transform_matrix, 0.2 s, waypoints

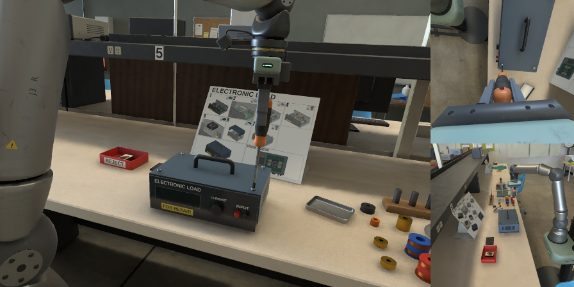R 385 -283 267, 0 0 -100, 99 16 0, 31. Base. Camera -194 -362 388, 91 28 -30, 31 -95 6
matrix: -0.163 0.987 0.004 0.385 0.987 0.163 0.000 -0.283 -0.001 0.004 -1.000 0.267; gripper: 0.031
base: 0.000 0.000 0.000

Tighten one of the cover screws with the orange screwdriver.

matrix: 0.244 0.970 0.004 0.385 0.970 -0.244 -0.002 -0.283 -0.001 0.004 -1.000 0.264; gripper: 0.022
